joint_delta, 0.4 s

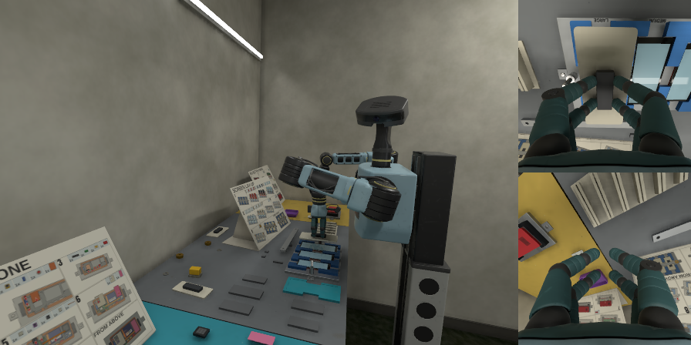R joints 66 119 -64 127 96 -79 -53, 312 -481 162, 16 -8 -98, 43 90 0, 12, tips 19 -14 131, 19 14 131, -19 14 131, -19 -14 131. L joints 104 -11 -103 98 104 -73 15, 266 -134 81, -4 1 -100, 0 100 1, 20, tips 19 18 130, 19 -17 130, -19 -18 130, -19 18 130. Torso joints 643. Base. Camera 156 1070 521, 31 -94 -15, -95 -31 2

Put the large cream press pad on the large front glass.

R500500500500500501500499i500500500m500500500r500500500 L468476467485469530513485t500495499i500509497m500509497r500490497 B500500500
